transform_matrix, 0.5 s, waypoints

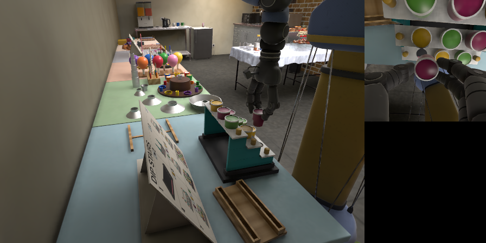R 535 -140 220, 0 0 -100, -47 -88 0, 38, tips 0 -30 176, 15 31 178, -15 30 178. Base. Camera 1178 184 543, -57 -67 -47, -75 66 -3
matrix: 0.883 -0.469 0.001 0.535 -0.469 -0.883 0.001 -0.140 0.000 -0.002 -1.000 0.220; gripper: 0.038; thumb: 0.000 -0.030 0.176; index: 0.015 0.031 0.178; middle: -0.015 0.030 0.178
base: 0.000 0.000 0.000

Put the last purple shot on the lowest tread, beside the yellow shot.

matrix: 0.883 -0.470 0.003 0.538 -0.470 -0.883 0.009 -0.125 -0.002 -0.009 -1.000 0.152; gripper: 0.024; thumb: 0.000 -0.023 0.174; index: 0.015 0.024 0.176; middle: -0.015 0.024 0.176
